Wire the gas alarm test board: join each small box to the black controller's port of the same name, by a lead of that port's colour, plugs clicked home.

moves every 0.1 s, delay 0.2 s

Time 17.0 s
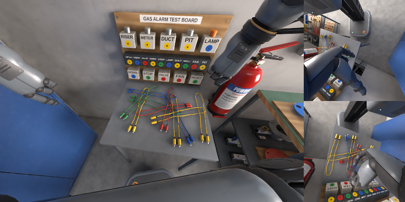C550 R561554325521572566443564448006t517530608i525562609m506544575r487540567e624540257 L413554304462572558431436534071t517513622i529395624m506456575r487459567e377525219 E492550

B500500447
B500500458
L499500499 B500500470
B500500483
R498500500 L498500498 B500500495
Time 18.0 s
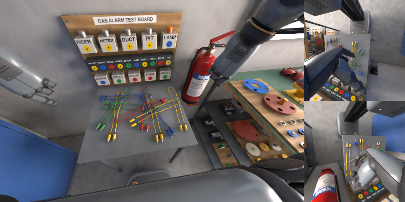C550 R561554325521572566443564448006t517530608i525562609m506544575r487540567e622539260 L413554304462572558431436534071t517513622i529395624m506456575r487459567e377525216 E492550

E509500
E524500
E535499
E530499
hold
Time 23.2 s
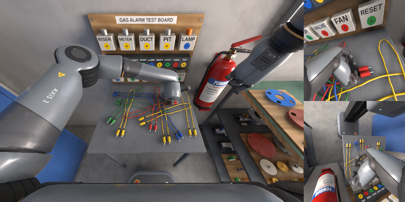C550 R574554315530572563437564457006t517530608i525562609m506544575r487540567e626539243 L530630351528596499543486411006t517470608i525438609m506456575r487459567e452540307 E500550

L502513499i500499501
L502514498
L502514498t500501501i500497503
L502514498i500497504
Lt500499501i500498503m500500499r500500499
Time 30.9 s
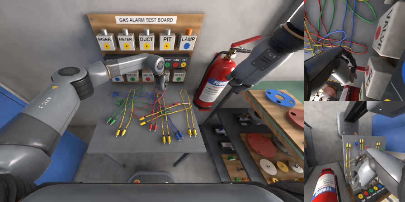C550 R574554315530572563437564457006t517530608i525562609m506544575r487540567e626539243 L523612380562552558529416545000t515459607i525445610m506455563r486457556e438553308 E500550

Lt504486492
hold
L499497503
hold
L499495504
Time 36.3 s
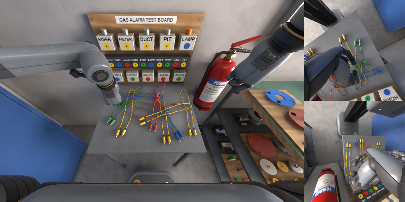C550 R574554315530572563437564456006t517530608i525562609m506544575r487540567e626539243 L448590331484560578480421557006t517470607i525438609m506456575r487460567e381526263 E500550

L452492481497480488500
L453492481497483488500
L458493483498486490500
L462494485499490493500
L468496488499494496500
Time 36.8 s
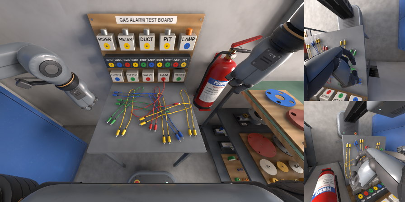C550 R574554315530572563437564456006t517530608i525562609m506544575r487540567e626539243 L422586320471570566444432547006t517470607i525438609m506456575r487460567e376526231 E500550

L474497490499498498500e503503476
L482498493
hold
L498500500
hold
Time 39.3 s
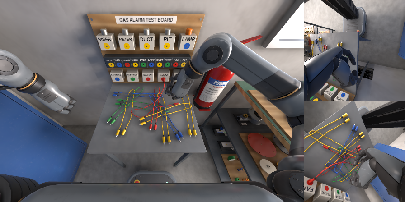C550 R517581334452555568494576435006t517530608i525562609m506544575r487540567e608564282 L408584315470572563437436543006t517470607i525438609m506456575r487460567e378527219 E500550

R468520513511469489500
R469518512511469488500
R468518512512469487500
R469519512512469487500
R469518512512469486500
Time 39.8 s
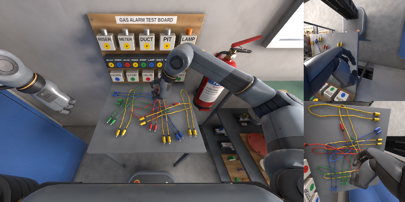C550 R498592340429557542543582463006t517530608i525562609m506544575r487540567e592564295 L408584315470572563437436543006t517470607i525438609m506456575r487460567e378527219 E500550

R469518512512470485500
R469518511512471485500
R469518511512471484500
R468519511513471484500
R467520511513472483500
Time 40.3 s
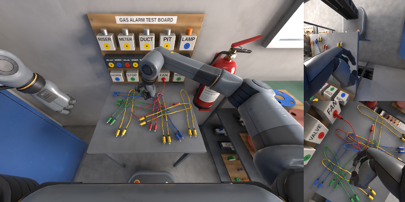C550 R480603346431571514572568515006t517530608i525562609m506544575r487540567e573560305 L408584315470572563437436543006t517470607i525438609m506456575r487460567e378527219 E500550

R468521510513473483500
R469521510513475483500
R470522509512478485500
R473522508509483488500
R477522506506490493500
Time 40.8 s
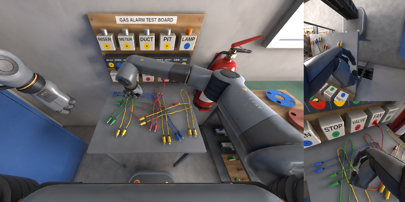C550 R464615351454589502568534565006t517530608i525562609m506544575r487540567e550556308 L408584315470572563437436543006t517470607i525438609m506456575r487460567e378527219 E500550

R483522505503496497500
R489520503
R495511502500500501500
hold
hold
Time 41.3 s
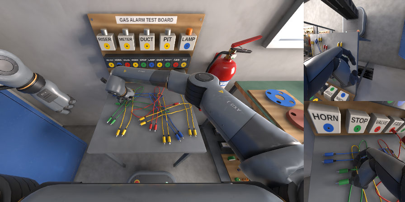C550 R454627354463593503562522576006t517530608i525562609m506544575r487540567e539559306 L408584315470572563437436544006t517470607i525438609m506456575r487460567e378527219 E500550

hold
R498505501499497501500
R495510502498493501500
R496512501
R497512500
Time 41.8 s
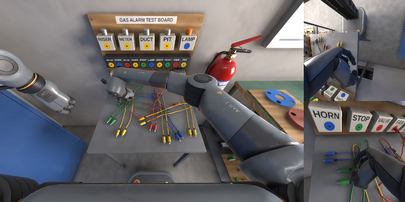C550 R454628355462593500559524577006t517530608i525562609m506544575r487540567e539560306 L408584315470572563437436543006t517470607i525438609m506456575r487460567e378527219 E500550

R498511500500500500500
R498513499i500502501
hold
Ri500503502
Ri500504503
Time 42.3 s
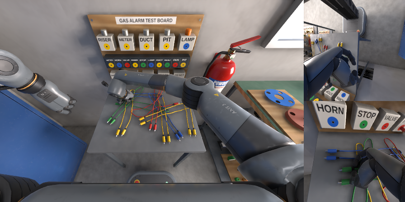C550 R452631356462593500557523579005t517530607i525560607m506544575r487540566e537562306 L408584315470572563437436543006t517470607i525438609m506456575r487460567e377527220 E500550

hold
Ri500504504r500500501
Ri500505504
Rt500499500
hold
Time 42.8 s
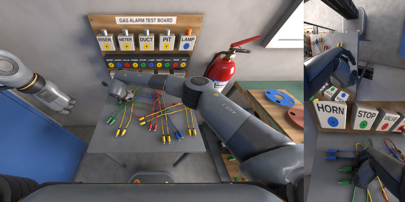C550 R452631356463593501557522579005t517531607i525560607m506544575r487540567e537561306 L408584315470572563437436543006t517470607i525438609m506456575r487460567e377527220 E500550

R497511499t500499501i501506505
R496508499t500500501i501505505
Rt500505500i500498502
R496510499t500506500i500496501
R497511499i500496501
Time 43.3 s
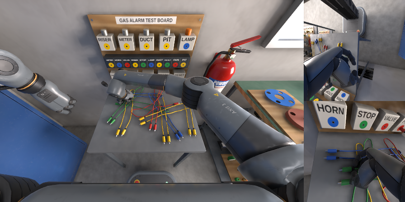C550 R452631356463593501557522579005t517530608i525561608m506544575r487540567e537561306 L408584315470572563437436543006t517470607i525438609m506456575r487460567e377527220 E500550

Rt500504500i500497501
R497508497t500503500i500497501
R496503497t500503500i500497501
R496496497t500499500i500496501e499501500
R497487498t501503498i500497499r500500499e501498501
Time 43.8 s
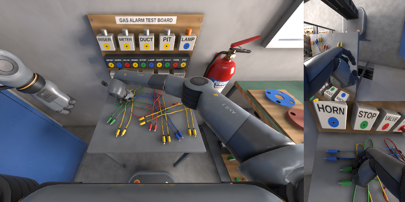C550 R452631356463593500557523579000t517537608i525555608m506544575r487540567e536561306 L408584315470572563437436543006t517470607i525438609m506456575r487460567e377527219 E500550

R498479499t502510495i500492495m500500497r500500497
R498476500
R499482500t501508497i499494497m500500497r500500497
Rm500500497r500500497
Rm500500497r500500497
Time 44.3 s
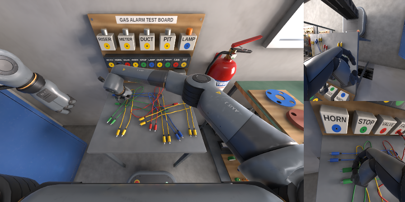C550 R451622355462592499556524579000t517538607i525553608m506544572r487540565e537558306 L408584315470572563437436543006t517470607i525438609m506456575r487460567e378527219 E500550

R500500500m500500497r500500497
Rm500500497r500500497
R503498499499501501500
R514492495498505504500m500500497r500501497
R527487492497509507500
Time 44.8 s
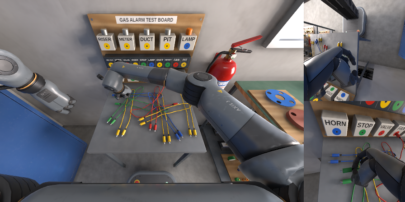C550 R451621355462592498556525579000t517538608i525553609m506544568r487540560e538557306 L408584315470572563437436543006t517470607i525438609m506456575r487460567e378527219 E500550

R539488494495515511500t502508496m500500497
R547491497493520514500t502509495i499492495m500501498r500501499
R550495499492523515500t502511494i499491494
R550497501491525516500t503513493i499489493m500501499r500501499e556516489
R547499502492525517500t503514492i499488492r500501499
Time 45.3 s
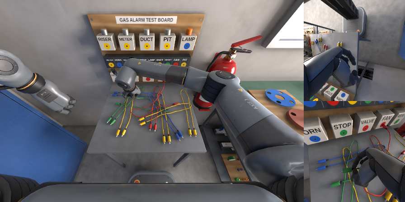C550 R469615352445583504568543559000t517538608i524553609m506544564r487542557e564559307 L408584315470572563437436544006t517470607i525438609m506456575r487460567e378527219 E500550

R547500503492526517500t504515492i499487492
R546500503492527516500
R545501504492527515500t503513493i499489493
R543501505493527514500t503509496i500492496
R543501507493527514500t503507497i500494497
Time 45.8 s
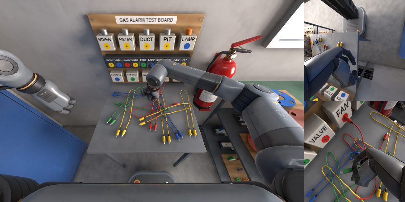C550 R494614354428565525569571515000t516539607i524553608m506545563r486543556e590566296 L408584315470572563437436544006t517470607i525438609m506456575r487460567e378527219 E500550

R544502508493527514500
R545502509494527513500
R544502511494526513500t502505498i500496498m500500501r500500501
R544503514495524512500m500499503r500499503
R542503517496520509500m500499504r500499504
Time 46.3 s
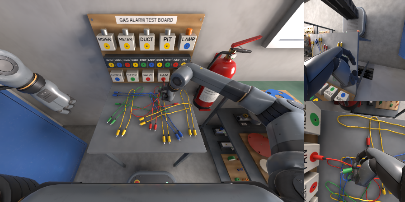C550 R519614359434551555545586475000t516539608i524553609m506545563r486543556e606569283 L408584315470572563437436544006t517470607i525438609m506456575r487460567e378527219 E500550

R537503520497515507500m500499504r500499504
R530504522498508504500m500500504r500499503
R523504524r500499502
R514503522
R507502518m500500501r500500501
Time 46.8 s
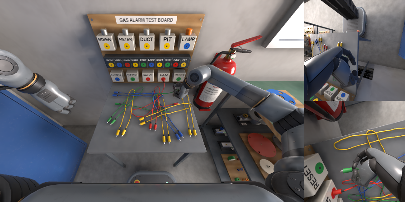C550 R540616370445546570523589459000t516539608i524553609m506544569r487541561e609570279 L408584315470572563437436543006t517470607i525438609m506456575r487460567e378527219 E500550

hold
R500500502
R500500500
Rm500500499r500500499
hold
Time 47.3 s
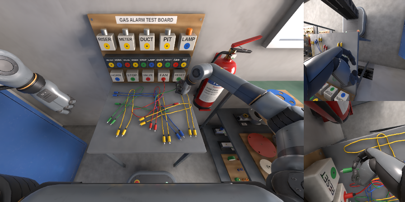C550 R542617377445546569523589460000t516539608i524553609m506544570r487541563e608570281 L408584315470572563437436543006t517470607i525438609m506456575r487460567e378527219 E500550

hold
R502497503499499500500m500500499r500500499
R505493506497498501500
R504493508497498501500
R502497507
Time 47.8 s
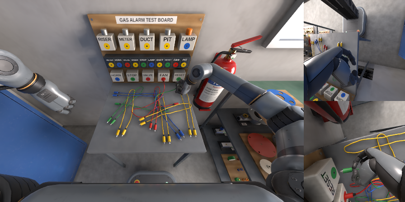C550 R543616377444547568524588459000t516539608i524553609m506544569r487541561e607570282 L408584315470572563437436543006t517470607i525438609m506456575r487460567e378527219 E500550

R501499506500499500500
R501499504
R503498502500498499500
R505497502499497499500i500495497m500500499r500500499
R506496502499496498500t503506497i500494497m500500498
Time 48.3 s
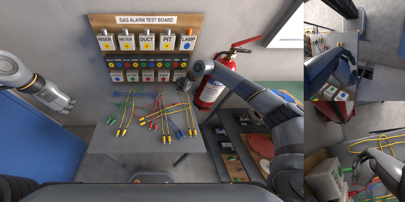C550 R544615380442548566524587457000t516539608i524553609m506544569r487541561e605570283 L408584315470572563437436543006t517470607i525438609m506456575r487460567e378527219 E500550

R505496502499495498500t503507496i500493496r500501499
R505496502499494498500
R504496502499494498500t503508496
Rt503509495i499492495
Ri499491495
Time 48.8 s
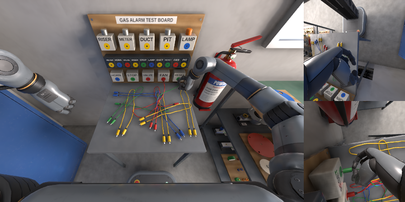C550 R546613380438552559531585458000t515539608i524553609m506544567r487542560e605568285 L408584315470572563437436543006t517470607i525438609m506456575r487460567e378527219 E500550

Rt503510495i499491494
R500499501500500500500i499490494
Rt503511494
Rt504512494i499489493r500500499
R500499503
R501498504t504513493i499488492m500501499
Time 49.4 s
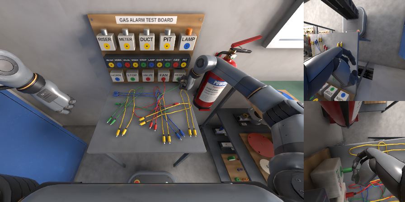C550 R547613380437553557532585458000t515540608i524553609m506544567r487542560e605568285 L408584315470572563437436543006t517470607i525438609m506456575r487460567e378527219 E500550

R501497506
R500497508t504514492i499486491m500500498r500500499
R500497509
R501497510
R500497508t505515491i499484490m500501499r500501499
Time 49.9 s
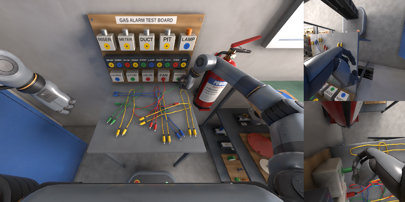C550 R547612382437553557532584457000t515540608i525554609m506544565r487542558e603568286 L408584315470572563437436543006t517470607i525438609m506456575r487460567e378527219 E500550

R499497508
R499498509
R498499508
R499499506
R500499502
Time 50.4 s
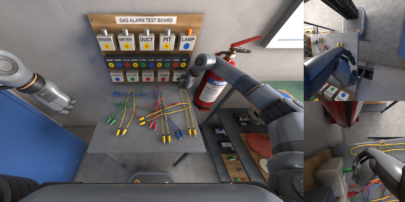C550 R546613382438553557532584457000t515541608i525554609m506545564r486543557e603568287 L408584315470572563437436543006t517470607i525438609m506456575r487460567e378527220 E500550

R501499500
R500499499
R500499499
hold
hold
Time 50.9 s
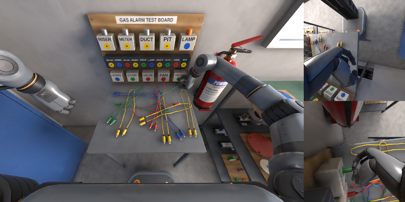C550 R547613381437553557532585458000t515540608i524553610m506545564r486543557e604568285 L408584315470572563437436544006t517470607i525438609m506456575r487460567e378527219 E500550

Ri499485490
Rt504507495i500493494m500499503r500499502
Rt502495499i500504498m500498508r500499505
R500499500t502490501i501509499m500500508r500497508
Rt502489501i501509500m500500506r500498507
Rt501492500i501507501m500500504r500499505
Rt500497499i500502500
Rt500500499
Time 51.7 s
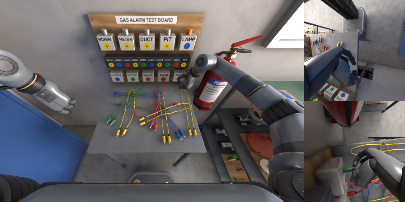C550 R547612382437553557532585458005t517531609i525562609m506544573r487540565e604568286 L408584315470572563437436543006t517470607i525438609m506456575r487460567e378527219 E500550

Ri500499500
hold
R501499498
R503497496
R506495492
R508492484
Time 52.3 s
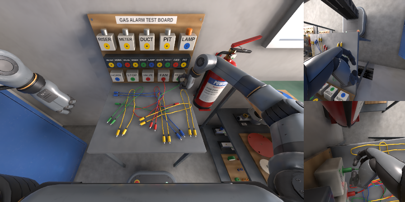C550 R547612381437553558532585458006t517530607i525562609m506544575r487540567e605567285 L408584315470572563437436544006t517470607i525438609m506456575r487460567e378527219 E500550

R507490476
R498488467
R488489462498504502500
R480492462493516508500
R476496464489526513500
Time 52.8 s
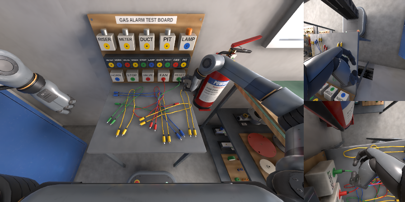C550 R548607368438552558532585458006t517530607i525562609m506544575r487540567e613564275 L408584315470572563437436544006t517470607i525438609m506456575r487460567e378527219 E500550

R475499468486530514500
R476501472483530514500
R477502475482529513500
R478502478481529512500
R478502479479530511500
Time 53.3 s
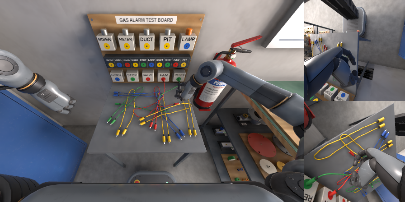C550 R536606351459556572485574434006t517530607i525562609m506544575r487540567e615565272 L408584315470572563437436544006t517470607i525438609m506456575r487460567e378527219 E500550

R479502481478530511500
R479503483478529509500
R480503484477528508500
R481503485476529507500
R481505485476529506500
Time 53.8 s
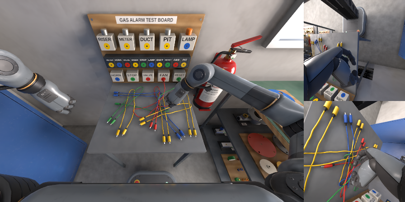C550 R525608340485578561435539435006t517530607i525562609m506544575r487540567e612569276 L408584315470572563437436543006t517470607i525438609m506456575r487460567e378527219 E500550

R481505486476529505500
R482506487476529504500
R482507488476529504500
R483508488476528503500
R483509488476528502500
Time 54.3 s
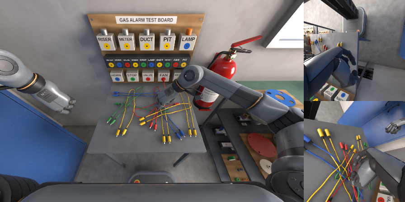C550 R516612331501597524405508471006t517530607i525562609m506544575r487540567e607572281 L408584315470572563437436543006t517470607i525438609m506456575r487460567e378527219 E500550

R483510488476528501500
R483512488477528500500
R485513490479525500500
R487514491482522500500
R489516492486517500500
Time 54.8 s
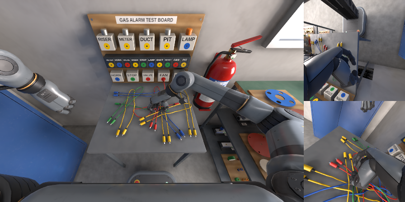C550 R506618323499598479403504522006t517530607i525562609m506544575r487540567e603576283 L408584315470572563437436543006t517470607i525438609m506456575r487460567e378527219 E500550

R492519493493510500500
R494518495498504500500
R497509497
R500503499500500500500
hold
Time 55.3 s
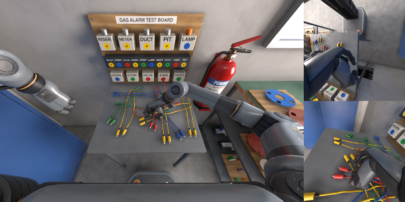C550 R501627319493593463409509542006t517530607i525562609m506544575r487540567e601580282 L408584315470572563437436543006t517470607i525438609m506456575r487460567e378527219 E500550

R500500500
R500500499500501500500
R499500494500505500500e507490499
R499501491500507500500e512465506
R501505493500505500500e508469507
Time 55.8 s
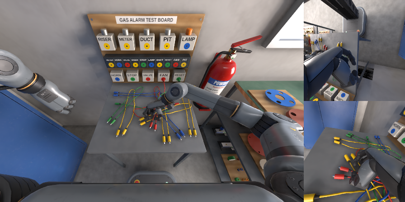C550 R501627318492593464411509545006t517530607i525562609m506544575r487540567e602579282 L408584315470572563437436544006t517470607i525438609m506456575r487460567e378527219 E500550

R501509497e504490501
R500510498
R500508500
hold
R500503499
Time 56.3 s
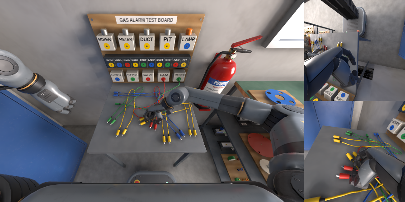C550 R501631316490593464413509549006t518530607i525562609m506544575r487540567e604572284 L408584315470572563437436544006t517470607i525438609m506456575r487460567e378527219 E500550

hold
hold
Ri500501501
Rt499499502
hold
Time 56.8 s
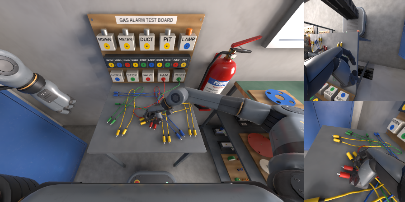C550 R501631316490593464413509549005t518531607i525562608m506544575r487540567e604572284 L408584315470572563437436543006t517470607i525438609m506456575r487460567e378527219 E500550

R500504499
R500506499t500502501i500497501
Rt500504500i500496500
Rt500504500i500496500
Rt500503500i500495500
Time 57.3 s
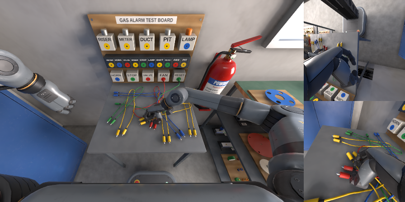C550 R500631316489593464413509549001t517534607i525560609m506544575r487540567e604572284 L408584315470572563437436543006t517470607i525438609m506456575r487460567e378527219 E500550

R502504499
Rt500497500i500495500
Rt501502499i500496498r500500499
Rt501509496i499491495m500500497r500500497
Rt502515493i499487491
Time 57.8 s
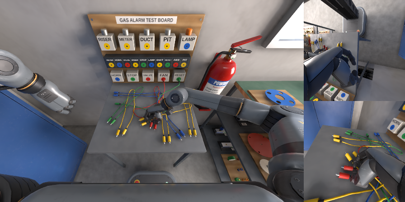C550 R500631316489593464413509549000t517535607i525555609m506544575r487540567e604572284 L408584315470572563437436543006t517470607i525438609m506456575r487460567e378527219 E500550

Rm500500497r500500497
R502502499m500500497r500500497
R502498499t503511495i499487492m500500497r500500497
R501492499m500500497r500500497e502490502
R500484499t504511495m500500497r500500497e502473508
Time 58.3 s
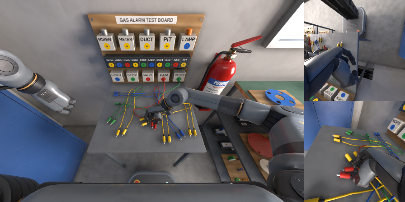C550 R501631316490593464413509548000t516540605i525554608m506544570r487540562e604572283 L408584315470572563437436543006t517470607i525438609m506456575r487460567e378527219 E500550

R500481499e502466509
R500488500t504512495i499487491m500500497r500501497e501478505
hold
hold
Ri499487491m500501498r500501499
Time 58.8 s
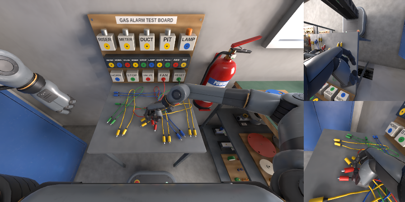C550 R501625315490593464413509549000t515541605i525553608m506544566r487541558e605561286 L408584315470572563437436543006t517470607i525438609m506456575r487460567e378527219 E500550

hold
R499499496e501493501
R499499490i499488493r500501499e500478504
R499499483t504508497i499491495r500501500e497464507
R499498476t504505498i499493496m500500501r500500501e495454507 Le500500500
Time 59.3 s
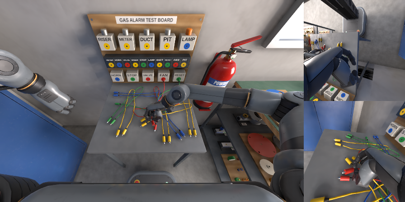C550 R500625313490593464413509548000t514540606i524553608m506545564r486542557e605557287 L408584315470572563437436544006t517470607i525438609m506456575r487460567e378527219 E500550

R498497471t504503499i500496498m500500503r500499503e491452506
R498497470t504503499m500499504r500498504e488455505
R499498470m500499504r500499504e485460504
R499498470m500499504e484463503
R498494473500499499500r500500502e483466502
